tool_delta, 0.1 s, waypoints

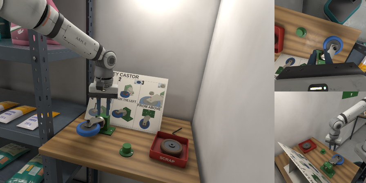R -113 317 620, 0 100 0, -99 0 -11, 24. Base. Camera 469, 3 32 95, 100 -10 0

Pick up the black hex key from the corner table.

R500500501500500500500 B516501466
